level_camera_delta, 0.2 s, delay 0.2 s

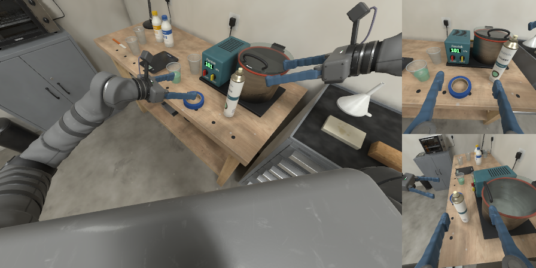R 253 266 394, -59 57 57, 69 -1 72, 101. L -75 356 441, 64 44 63, 67 8 -73, 124. Camera 531, 0 85 52, 100 0 0

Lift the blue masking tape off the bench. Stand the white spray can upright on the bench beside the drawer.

R435548507489498488500 L491584534485490503500
